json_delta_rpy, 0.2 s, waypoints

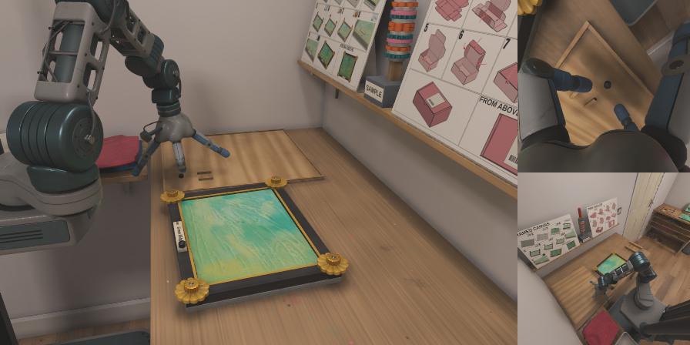R 380 197 37, 13 0 -99, 0 100 0, 56, tips 0 -36 136, 124 0 138, 0 40 145, -124 0 138. Base. Camera 341 -844 520, 21 87 -44, 97 -23 1

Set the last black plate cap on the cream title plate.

{"arm": {"position": {"x": 0.7, "y": -0.2, "z": -4.6}, "rotation": {"roll": 0.1, "pitch": 0.0, "yaw": 0.1}, "grip": 0.23, "thumb": {"thumb_x": 0.0, "thumb_y": 10.5, "thumb_z": -8.5}, "index": {"index_x": 0.3, "index_y": 0.0, "index_z": -0.3}, "middle": {"middle_x": 0.0, "middle_y": -11.6, "middle_z": -17.4}, "ring": {"ring_x": -0.3, "ring_y": 0.0, "ring_z": -0.3}}}
